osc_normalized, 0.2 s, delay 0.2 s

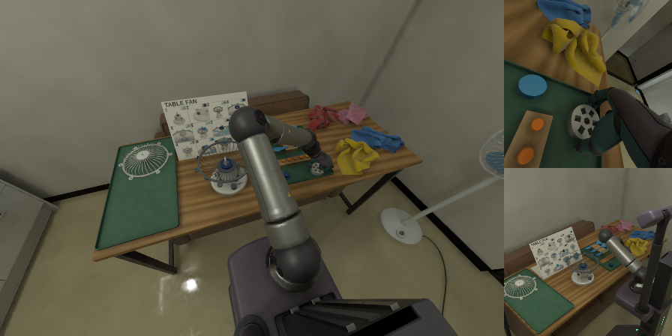R 420 -351 23, 0 0 -100, -36 -93 0, 62, tips 15 9 124, 24 86 125, 7 86 125, -10 40 64, -21 40 57. Base. Camera 14 131 706, 59 -18 -79, -30 -95 0

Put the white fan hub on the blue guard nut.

[0.001, 0.008, 0.066, 0.001, 0.001, 0.014, 0.02, 0.000, 0.000, 0.000, 0.000, 0.000, 0.000, 0.000, 0.000, 0.000, 0.000, 0.000, -0.009, 0.000, 0.006, -0.005, 0.000, 0.000, 0.000]
